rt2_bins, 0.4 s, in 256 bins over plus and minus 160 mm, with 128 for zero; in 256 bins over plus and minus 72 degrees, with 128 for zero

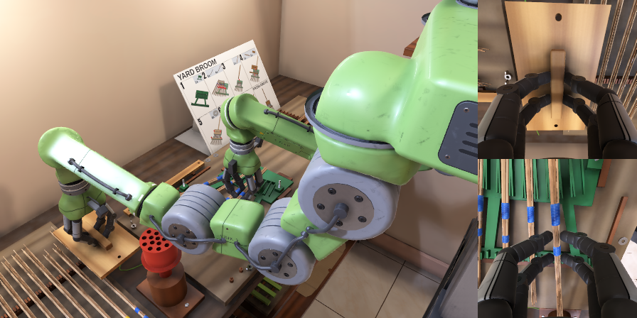R 439 -14 78, 0 -1 -100, -99 -11 0, 8, tips 18 -13 146, 18 11 146, -18 12 146, -18 -12 147. L 610 331 93, 0 0 -100, 0 100 0, 12, tips 18 13 147, 18 -14 146, -18 -14 146, -18 13 146. Base. Camera -34 554 748, 52 -61 -60, -77 -64 -2

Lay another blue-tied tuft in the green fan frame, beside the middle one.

0 128 131 114 128 128 129 255 128 128 128 128 128 128 128 128 128 128 128 128 128 128 128 128 128 128 254 128 128 128 128 128 128 128 128 128 128 128 128 128 128 128
